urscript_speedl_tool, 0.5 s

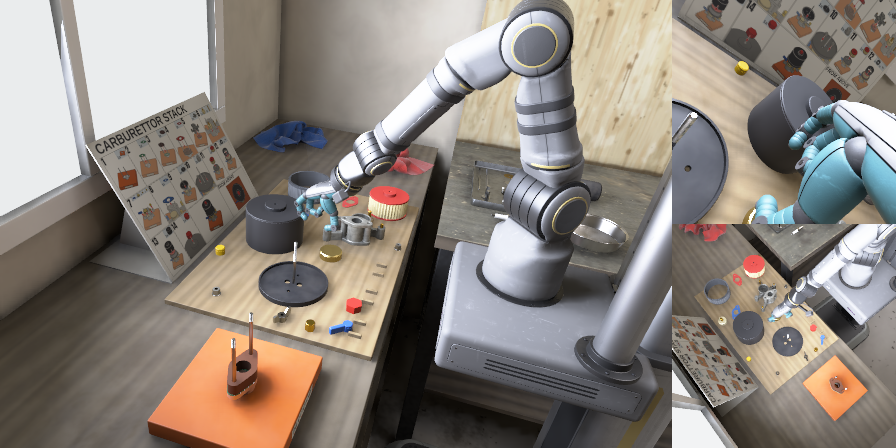R 4 495 856, 0 100 -1, -79 1 62, 31, tips 13 9 91, 13 69 91, 5 37 62. Base. Camera 1430, 4 49 87, 100 -9 0

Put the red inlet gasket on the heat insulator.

speedl(in_tool([-0.222, 0.097, 0.041, 0.00, -0.01, 0.14]), a=5)
rq_move(158)
set_thumb([0.000, 0.000, 0.000])
set_index([0.000, 0.000, 0.000])
set_middle([0.000, 0.000, 0.000])
set_base([0.000, 0.000, 0.000])
